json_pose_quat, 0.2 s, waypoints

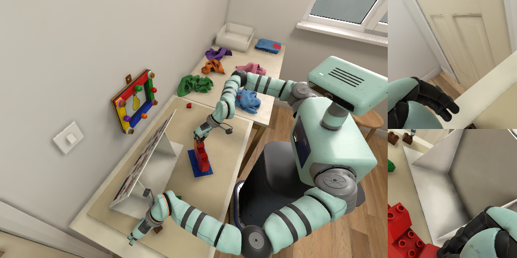R 539 -16 146, 1 0 -100, 92 40 1, 0, tips 13 37 103, 18 41 105, 4 36 103. L 725 381 63, 31 -14 -94, -41 -91 0, 41, tips 13 -12 104, 18 -66 105, 3 -66 105. Base. Camera 539 528 868, 4 -65 -76, -99 -14 6
{"right": {"position": [0.539, -0.016, 0.146], "rotation": [0.004, 0.549, 0.836, 0.001], "gripper": 0.000, "thumb": [0.013, 0.037, 0.103], "index": [0.018, 0.041, 0.105], "middle": [0.004, 0.036, 0.103]}, "left": {"position": [0.725, 0.381, 0.063], "rotation": [0.038, 0.963, -0.207, 0.171], "gripper": 0.041, "thumb": [0.013, -0.012, 0.104], "index": [0.018, -0.066, 0.105], "middle": [0.003, -0.066, 0.105]}, "base": [0.000, 0.000, 0.000]}

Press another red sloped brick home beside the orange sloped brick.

{"right": {"position": [0.538, -0.016, 0.130], "rotation": [0.000, 0.549, 0.836, -0.003], "thumb": [0.014, 0.040, 0.102], "index": [0.017, 0.035, 0.103], "middle": [0.003, 0.038, 0.104]}, "left": {"position": [0.726, 0.381, 0.062], "rotation": [0.039, 0.963, -0.207, 0.170], "thumb": [0.012, -0.012, 0.104]}}
